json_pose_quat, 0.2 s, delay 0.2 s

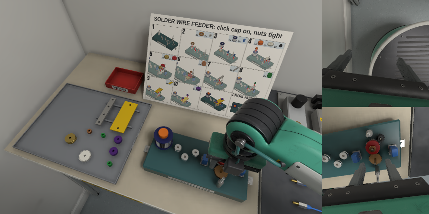R 457 -293 946, 0 0 -100, -10 -100 0, 49. L 185 246 433, 16 -1 -99, -20 -98 -2, 110. Camera 262 -185 1434, 58 16 -80, 22 -97 -3
{"right": {"position": [0.457, -0.293, 0.946], "rotation": [0.001, -0.999, 0.050, 0.001], "gripper": 0.049}, "left": {"position": [0.185, 0.246, 0.433], "rotation": [0.003, -0.992, 0.101, -0.078], "gripper": 0.110}}

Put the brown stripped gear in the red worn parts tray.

{"right": {"position": [0.456, -0.293, 0.913], "rotation": [0.000, -0.999, 0.050, 0.001]}, "left": {"position": [0.185, 0.247, 0.433]}}
